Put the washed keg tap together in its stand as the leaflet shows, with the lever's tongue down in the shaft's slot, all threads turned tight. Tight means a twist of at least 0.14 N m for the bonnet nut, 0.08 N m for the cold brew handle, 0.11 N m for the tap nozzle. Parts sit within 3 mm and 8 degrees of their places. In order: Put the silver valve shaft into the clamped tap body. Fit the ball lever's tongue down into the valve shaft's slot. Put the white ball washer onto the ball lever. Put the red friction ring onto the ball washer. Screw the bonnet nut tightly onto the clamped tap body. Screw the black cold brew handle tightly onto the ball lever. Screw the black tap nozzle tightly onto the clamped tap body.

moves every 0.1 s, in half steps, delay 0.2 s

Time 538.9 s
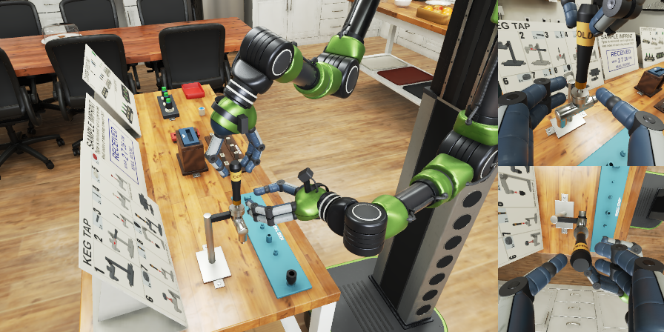C535 R490604407500600500588500547034t500474646i512525646m488525646e553584479 L501624404406517528529500596036t500527646i512474646m488474647e619608422

hold
hold
hold
R501496503500502500500t500508500i500492500m500492500 L519504494
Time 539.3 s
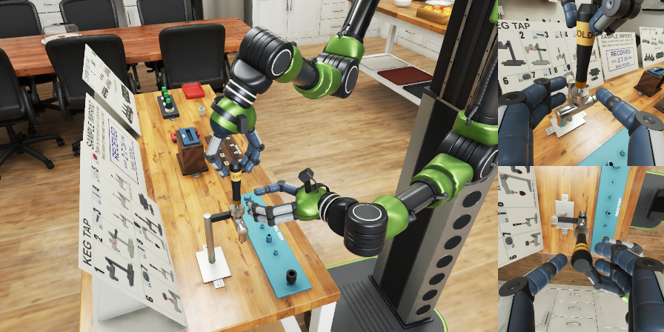C535 R490604407500600500588500547034t500474646i512525646m488525646e553584479 L501624404406517529529500596036t500527646i512474646m488474647e619608422

R500496504500504500500t500502500i500499500m500499500 L538514484500498500500
R503496504500506500500t500507498i500495499m500495499 L560544473500494500500
R503500504t500505500i500495500m500496500 L571576470500488500500
R504500502500504500500t500504500i500496500 L578604469500484500500
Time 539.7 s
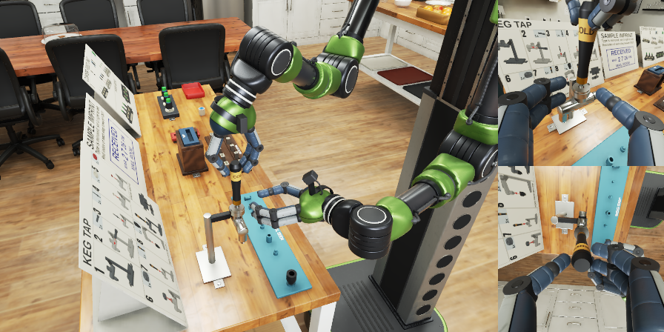C535 R489604407500600500589500546026t500478645i512522646m488521646e553584479 L505626402405517528528500596036t500527646i512474646m488474647e621608423

Rt500503501i500496501m500497501 L580618470500482500500
Rt500499500i500501500m500496500 L580624470500482500500
Rt500504498i500497499m500497499 L579626472500482500500
Rt500511496i500492497m500493497 L577628471500482500500
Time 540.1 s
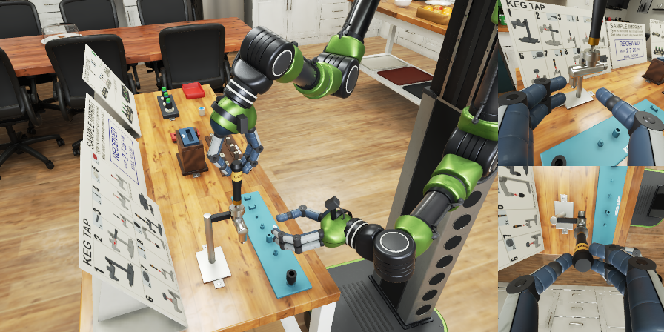C535 R490604407500600500590500544019t500482646i512518647m488518647e553583478 L517643396403517520520500598036t500527646i512474646m488474647e625608428

Rt500514495i500490497m500492497 L576624473498482499500
Rt500510496i500492497m500493497 L567608477499484497500
L553586481499486497500
Ri500491497 L535554489
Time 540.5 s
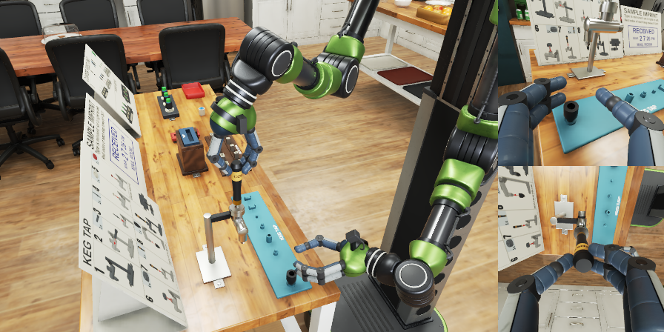C535 R490604407500600500590500544016t500484645i512517646m488517646e553583478 L528662391402516511511500599036t500527646i512474646m488474647e624608428

Rt500510497m500492498
L509510500
Rt500510496m500492497
Rt500511496
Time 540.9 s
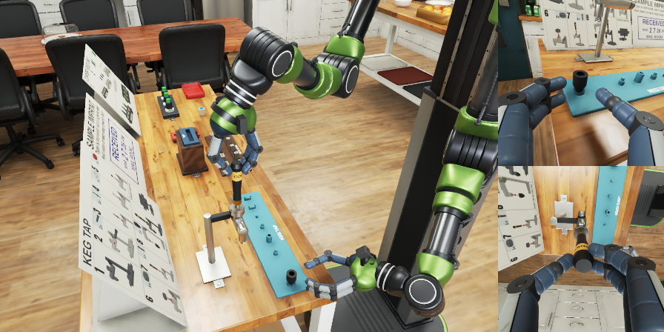C535 R490604407500600500590500544016t500484645i512517646m488517646e553583479 L532669389402517507507500600036t500527646i512474646m488474647e623608427

Ri500490497m500491497
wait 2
R503498504500510500500t500512496m500490497
R503498504500522500500t500512495i500489496
R503498504500534500500m500490496
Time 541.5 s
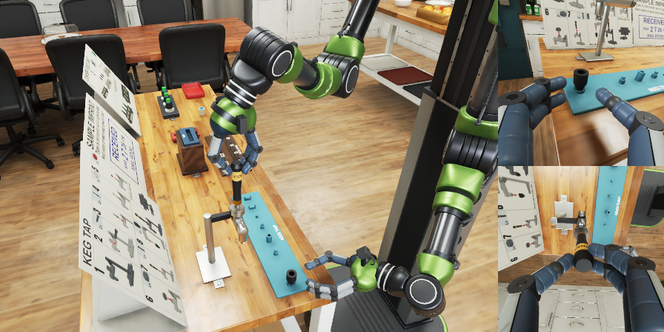C535 R490604407500600500590500543016t500484645i512517646m488516646e553583478 L533669389402517507507500600036t500527646i512474646m488474647e623608427

R501498503500542500500t500513495
R501498503500546500500m500489496
R501498503500548500500i500488496
R503498504499548502500
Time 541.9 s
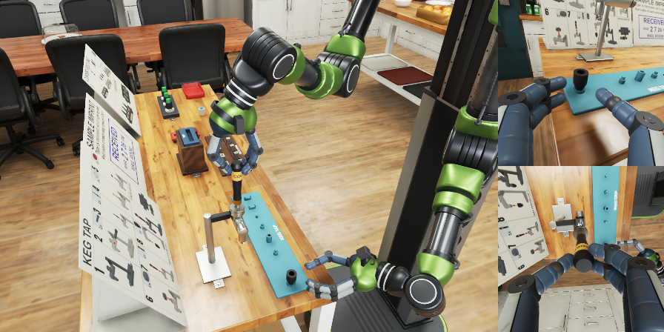C535 R490604407500600500597499525016t500484644i512517646m488516646e553582477 L533669389402517507507500600036t500527646i512474646m488474647e623608427

R503498504499548502500
R502498505500548500500
R500498504500546500500
R500498504502534501500
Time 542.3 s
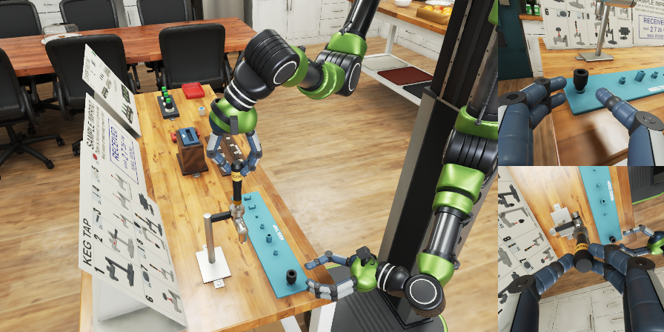C535 R490604407500600500600500500015t500484644i512517646m488516646e553580474 L533669389402517507507500600036t500527646i512474646m488474647e623608427

hold
R503498504500510500500
hold
L501498503
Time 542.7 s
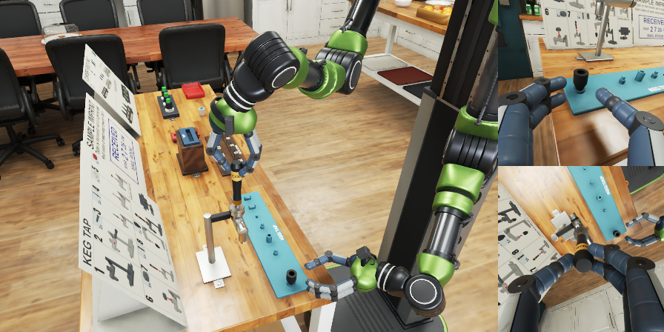C535 R490604408500600500599500486015t500484644i512517646m488516646e552578472 L533669389402517507507500600036t500527646i512474646m488474647e623608427

R501498503
hold
hold
hold
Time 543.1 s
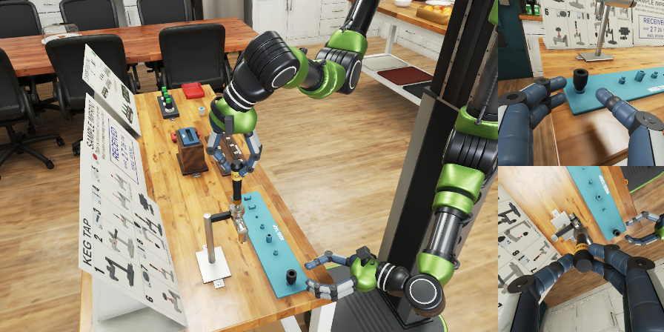C535 R490604408500600500599500485015t500484644i512517646m488516646e552578472 L532669389402517507507500600036t500527646i512474646m488474647e623608427

hold
hold
hold
hold
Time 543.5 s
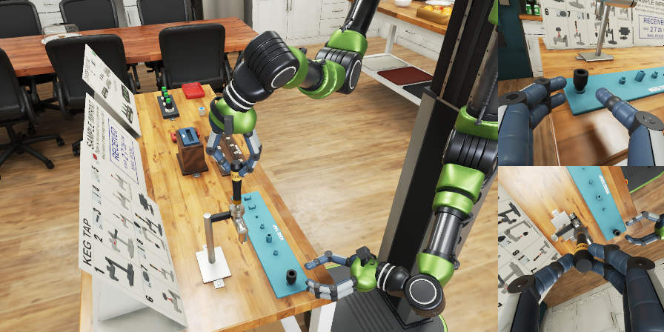C535 R490604408500600500599500485015t500484644i512517646m488516646e552578472 L532669389402517507507500600036t500527646i512474646m488474647e623608427

hold
hold
hold
hold
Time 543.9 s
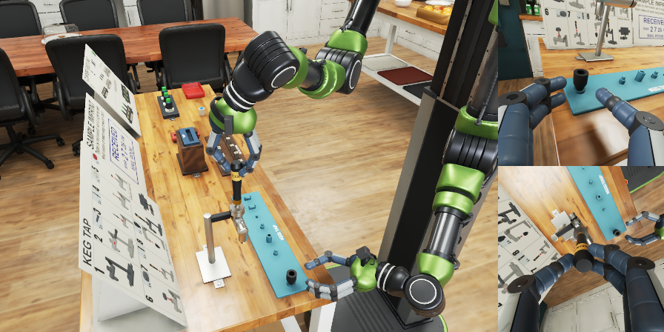C535 R490604408500600500599500485015t500484644i512517646m488516646e552578472 L532669389402517507507500600036t500527646i512474646m488474647e623608427

hold
hold
hold
hold
